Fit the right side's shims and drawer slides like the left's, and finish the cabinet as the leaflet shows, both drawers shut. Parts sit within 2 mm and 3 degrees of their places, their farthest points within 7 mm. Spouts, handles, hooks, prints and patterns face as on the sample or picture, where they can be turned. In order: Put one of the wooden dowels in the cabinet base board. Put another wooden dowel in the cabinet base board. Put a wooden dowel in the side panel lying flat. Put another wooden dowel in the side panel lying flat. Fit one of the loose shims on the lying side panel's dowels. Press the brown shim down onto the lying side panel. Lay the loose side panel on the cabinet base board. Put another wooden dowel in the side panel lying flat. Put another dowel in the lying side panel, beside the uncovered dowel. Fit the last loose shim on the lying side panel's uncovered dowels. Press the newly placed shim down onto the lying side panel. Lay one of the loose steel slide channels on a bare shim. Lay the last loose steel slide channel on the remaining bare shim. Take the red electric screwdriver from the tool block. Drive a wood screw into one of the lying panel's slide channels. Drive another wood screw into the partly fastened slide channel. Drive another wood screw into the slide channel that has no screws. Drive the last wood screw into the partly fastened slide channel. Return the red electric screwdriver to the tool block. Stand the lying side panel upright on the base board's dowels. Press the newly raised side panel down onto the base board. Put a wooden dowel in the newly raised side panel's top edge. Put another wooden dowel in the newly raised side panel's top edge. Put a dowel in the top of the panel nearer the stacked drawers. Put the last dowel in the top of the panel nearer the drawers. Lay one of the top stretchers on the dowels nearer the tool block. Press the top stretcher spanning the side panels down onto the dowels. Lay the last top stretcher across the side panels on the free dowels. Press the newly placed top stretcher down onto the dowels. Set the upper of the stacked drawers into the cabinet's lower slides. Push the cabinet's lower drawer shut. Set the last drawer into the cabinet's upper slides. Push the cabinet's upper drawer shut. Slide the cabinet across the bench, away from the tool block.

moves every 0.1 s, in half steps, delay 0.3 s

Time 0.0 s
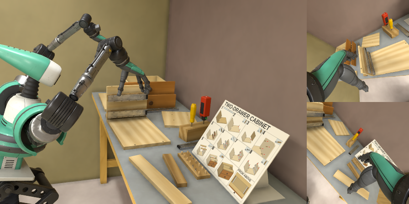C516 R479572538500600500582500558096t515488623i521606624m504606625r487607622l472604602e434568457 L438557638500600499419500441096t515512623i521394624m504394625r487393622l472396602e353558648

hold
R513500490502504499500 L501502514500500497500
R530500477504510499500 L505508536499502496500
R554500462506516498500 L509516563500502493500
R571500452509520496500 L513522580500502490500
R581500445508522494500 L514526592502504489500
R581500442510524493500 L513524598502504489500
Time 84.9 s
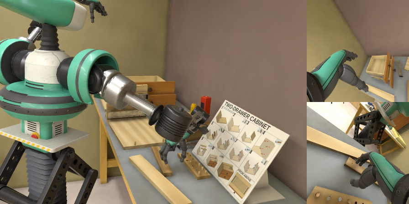C516 R526641531500600500402500480055t515512624i524582625m506582625r490540566l479539560e517577465 L419506705533592521449536422096t515512623i521394624m504394625r487393622l472396602e370515609

R478500534
R487500520
R495500506
hold
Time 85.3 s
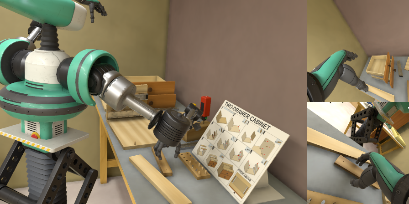C516 R521641538500600500402500480055t515512624i524582625m506582625r490540566l479539560e517583470 L419506705533592521449536422096t515512623i521394624m504394625r487393622l472396602e370515609

hold
hold
R490500513
R480500527
R475500534
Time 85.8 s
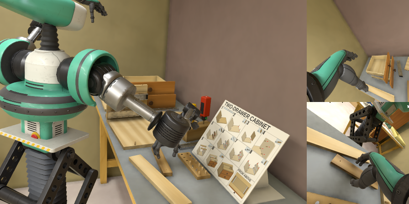C516 R520641539500600500402500480055t515512624i524582625m506582625r490540566l479539560e516584471 L419506705533592521449536422096t515512623i521394624m504394625r487393622l472396602e370515609

R477500532
R486500521
hold
hold
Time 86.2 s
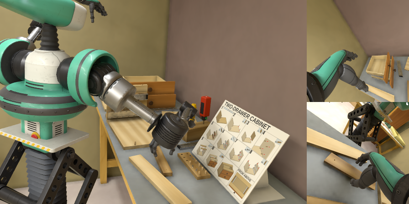C516 R516642545500600500402500480055t515512624i524582625m506582625r490540566l479539560e516588475 L419506705533592521449536422096t515512623i521394624m504394625r487393622l472396602e370515609

hold
hold
R498514501
R498530501
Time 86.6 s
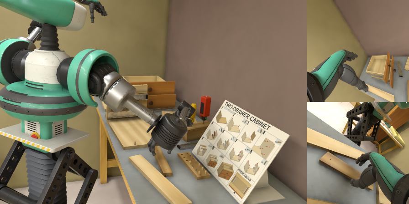C516 R516642546500600500402500480055t515512624i524582625m506582625r490540566l479539560e515588476 L419505705533592521449536422096t515512623i521394624m504394625r487393622l472396602e370515609

R497536500
R499532498
R499526498
R500518500
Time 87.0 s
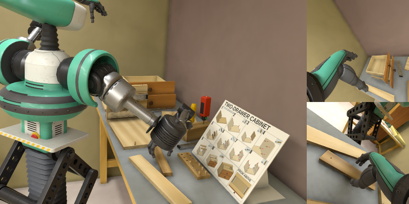C516 R515646546500600500402500480055t515512624i524582625m506582625r490540566l479539560e515590476 L419506705533592521449536422096t515512623i521394624m504394625r487393622l472396602e370515609

R500510500
hold
hold
hold
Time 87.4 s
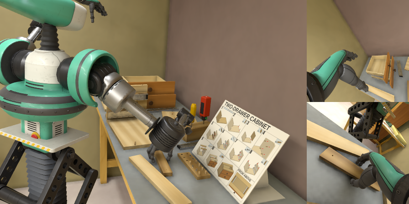C516 R515651546500600500402500480055t515512624i524582625m506582625r490540566l479539560e514592477 L419506705533592521449536422096t515512623i521394624m504394625r487393622l472396602e370515609

Rt500505500i500495500m500495500
hold
Rt500505500i500495500m500495500
Rt500504500i500495500m500495500
Rt500504500i500495500m500495500
Rt500504500i500495500m500495500
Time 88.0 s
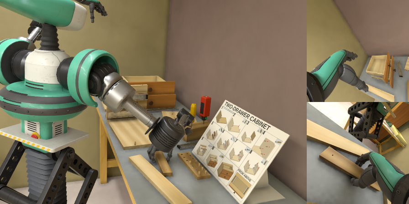C516 R515651546500600500402500480047t515516624i524578626m506577625r490540566l479539560e514592477 L419506705533592521449536422096t515512623i521394624m504394625r487393622l472396602e370515609

Rt500504500i500495500m500495500
Rt500499500i500494500m500499500
Rt500504499i500498499m500498499
Rt501513498i499496499m500495498r500501498l500500498
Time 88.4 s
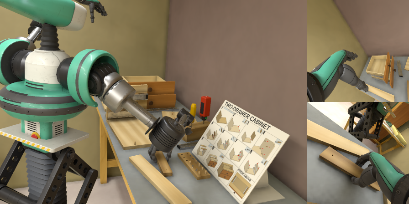C516 R515651546500600500402500480038t515519625i524572626m506572626r490540566l479539560e514592477 L419506705533592521449536422096t515512623i521394624m504394625r487393622l472396602e370515609

Rt501521496i499493498m500492497r500500497
Rt501521495i499491498m500491497l501500497
Rt501521495i499489498m500489497r500500497
Rr500500497l501501498
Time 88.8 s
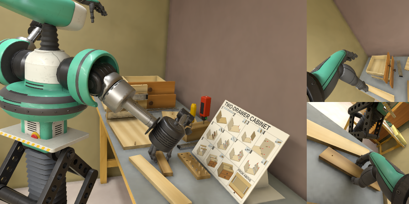C516 R515651546500600500402500480035t515520624i524571625m506571625r490540564l479539558e514592477 L419506705533592521449536422096t515512623i521394624m504394625r487393622l472396602e370515609

Rl500500498
Rr499500497l500500498
hold
R500486500t502521495r500501497l500501498
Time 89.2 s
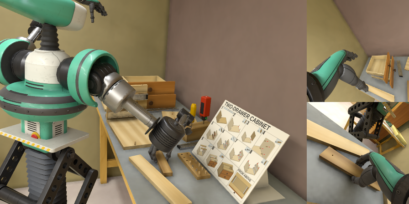C516 R515651546500600500402500480035t515521624i524570626m506570625r491540561l479540555e514592477 L419506705533592521449536422096t515512623i521394624m504394625r487393622l472396602e370515609

R500462500
R500444500
R500436500r499501499l500501498e518466494
R500450500e519464496
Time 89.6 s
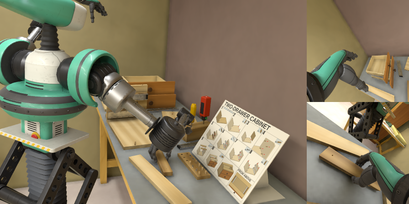C516 R515648546500600500402500480035t515521624i524570626m506571626r490541558l479540553e514590476 L419506705533592521449536422096t515512623i521394624m504394625r487393622l472396602e370515609

R500474500e513478498
Rr500501499e504496499 Le503500498
hold
hold
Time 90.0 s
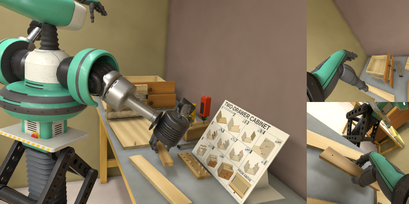C516 R515638546501600500402501480035t515521624i524570626m506570626r490542557l478541551e517585475 L419506705533592521449536422096t515512623i521394624m504394625r487393622l472396602e370515609

hold
hold
hold
hold
hold
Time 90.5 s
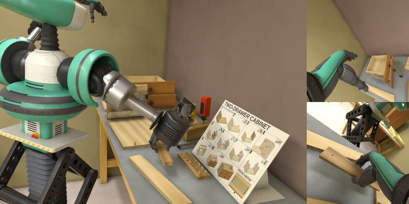C516 R515638546500600500402500480035t515521624i524570626m506570626r490542556l478541551e518585475 L419506705533592521449536422096t515512623i521394624m504394625r487393622l472396602e369515610

B501501500
B505505500
B511511500
B518518500
B524524501
B529529501
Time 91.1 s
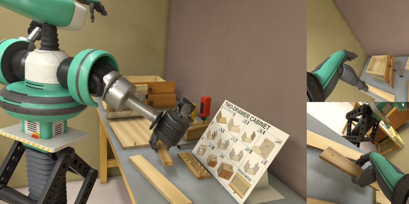C516 R515638548500600500402500480035t515521624i524570626m506570626r490542556l478541551e517585478 L419505706533592521449536422096t515512623i521394624m504394625r487393622l472396602e369515612

B533533501
B536536500
B539538501
B540540501
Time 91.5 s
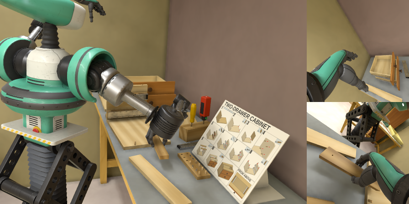C516 R510638564500600500402500480035t515521624i524570626m506570626r490542556l478541551e512585494 L413506723533592521449536422096t515512623i521394624m504394625r487393622l472396602e364515628

R498500501 B542541501
B542542500
B541541501
R500498500 B538539501
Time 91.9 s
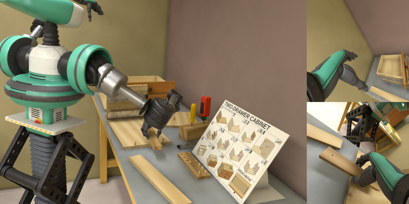C516 R503638590500600500402500480035t515521624i524570626m506570626r490542556l478541551e506585516 L406506749533592521449536422096t515512623i521394624m504394625r487393622l472396602e357515650

B535535501
B532531500
B527527500
B522522501
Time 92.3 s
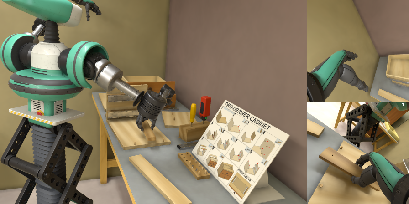C516 R497638609500600500402500480035t515521624i524570626m506570626r490542556l478541551e499585538 L399506768533592521449536421096t515512623i521394624m504394625r487393622l472396602e351515672

B516517501
B511511500
hold
hold
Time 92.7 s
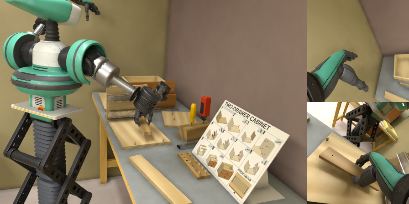C516 R493638623500600500402500479035t515521624i524570626m506570626r490542556l478541551e496585552 L395506782533592521450535421096t515512623i521394624m504394625r487393622l472396602e347515684

hold
hold
hold
hold
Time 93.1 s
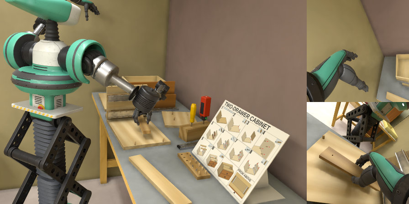C516 R493638623500600500402500480035t515521624i524570626m506570626r490542556l478541551e495585553 L395505782533592521449536422096t515512623i521394624m504394625r487393622l472396602e346515686

hold
hold
hold
hold
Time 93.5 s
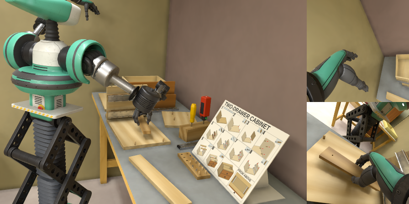C516 R492638624500600500402500480035t515521624i524570626m506570626r490542556l478541551e495585553 L395506783533592521450536421096t515512623i521394624m504394625r487393622l472396602e346515686

Re513476500
R498498501e523454500
Re524448502
R498498501e521452504
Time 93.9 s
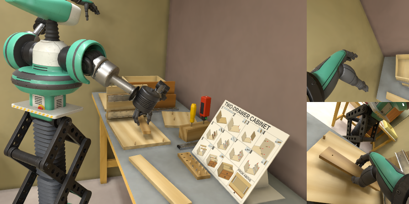C516 R492638623501600500402500480035t515521624i524570626m506570626r490542556l478541551e496583553 L395506782533592521450536421096t515512623i521394624m504394625r487393622l472396602e346515686

Re518456507
R500498500500498500500e515462506
Re512466506 Le497502502
Re510468507
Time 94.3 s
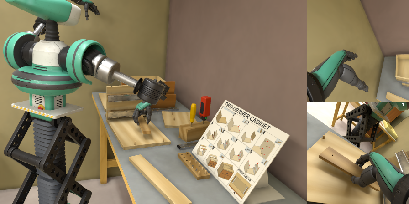C516 R492638624500600500402500480035t515521624i524570626m506570626r490542556l478541551e500573554 L395505782533592521449536421096t515512623i521394624m504394625r487393622l472396602e347514686

Re508470504
Re508474507
R500498500e506474505
Re506476508
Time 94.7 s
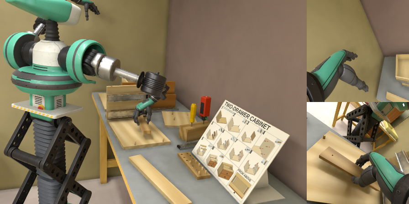C516 R492638624500600500402500480035t515521624i524570626m506570626r490542556l478541551e503567555 L395506782533592521449536421096t515512623i521394624m504394625r487393622l472396602e347515686

Re506478508
Re505478506 Le502500499
Re505478506
Re504476509
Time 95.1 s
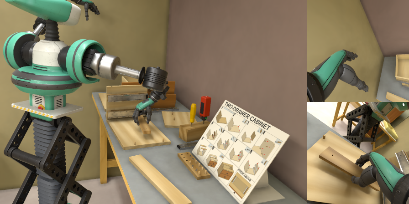C516 R492638624500600500402500480035t515521624i524570626m506570626r490542556l478541551e504562557 L395506782533592521450536421096t515512623i521394624m504394625r487393622l472396602e347514686

Re504478509
R502498499t503521495r500501500e504478509 Le497502502
Re504476512
Re504474512
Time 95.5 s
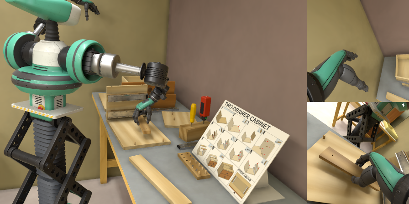C516 R492638624500600500402500480035t515521624i524570626m506570626r490542556l478541551e505557559 L395506782533592521449536421096t515512623i521394624m504394625r487393622l472396602e347514686

R500498500499498498500e502476513 Le498500501
Re502474513
Re503470518
Re502468516
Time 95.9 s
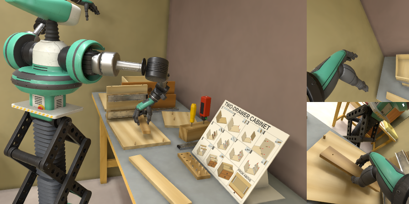C516 R492638624500600500402500479035t517521624i524570626m506570625r490543556l478541551e505552561 L395505782533592521449536421096t515512623i521394624m504394625r487393622l472396602e347514686

R500498497
hold
hold
R500498500
